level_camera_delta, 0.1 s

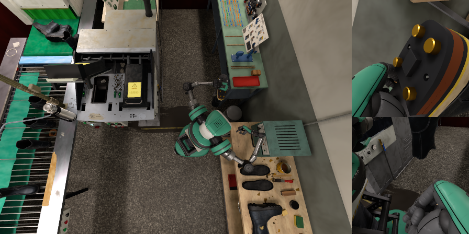R 657 1410 242, -63 74 -22, -24 8 97, 0, tips 21 44 81, 17 48 125, 7 44 74, -10 40 66, -22 38 60. L 504 1316 685, 10 91 40, -97 0 24, 80, tips 20 -1 125, 22 -95 125, 5 -97 125, -12 -99 122, -27 -91 108. Base. Camera 2448, 1 96 27, 100 -1 0

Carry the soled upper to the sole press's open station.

R500500500t501501500i500500500m500500500r500500500l500500500 L499496499500500500485t499445489i499531499m500517499r500507501l500499499 B471466504
